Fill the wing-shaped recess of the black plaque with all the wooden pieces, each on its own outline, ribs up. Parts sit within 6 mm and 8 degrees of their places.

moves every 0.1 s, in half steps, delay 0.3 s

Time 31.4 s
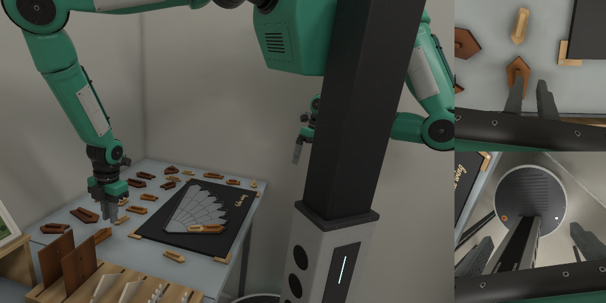C520 R577598499487599492587515547110e641542430 L416625434500600500592500460019e409486399

L502498499
hold
hold
hold
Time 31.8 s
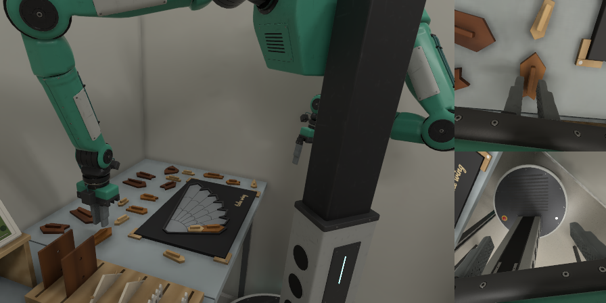C520 R577598499487599492587515547110e641542430 L413628434501600500593499463019e410488399

L503514498
L507528496500498500500
L508534497
L503528498
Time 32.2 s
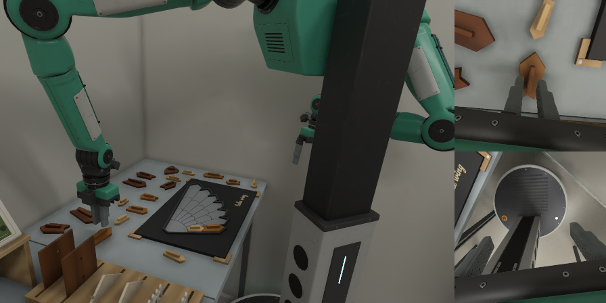C520 R577598499487599492587515547110e641542430 L413630433501600500593499463019e410489399

L502516499
hold
L503498501
L503498501501500502481
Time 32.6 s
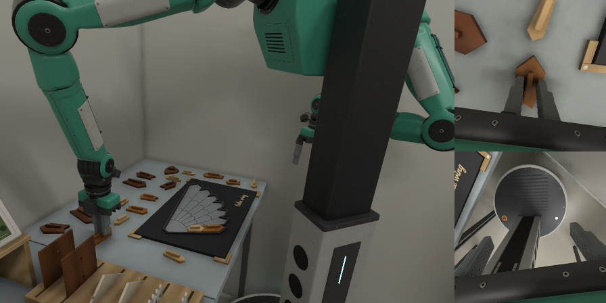C520 R577598499487599492587515547110e641542430 L414635433501600500593499463019e412495399

hold
hold
hold
hold
